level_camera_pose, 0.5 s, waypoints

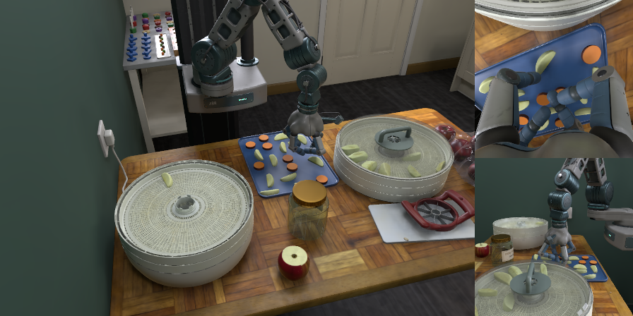R 172 720 961, -6 100 -3, -80 -6 -59, 22, tips 0 -45 158, 20 0 125, 0 -4 146, -20 0 125. Base. Camera 772, -3 60 80, 100 5 0
R543680490494600497420494441022t500500500i500500500m500500500r500500500 B500500500

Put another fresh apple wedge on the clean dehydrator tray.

R551683489524595521427532440022
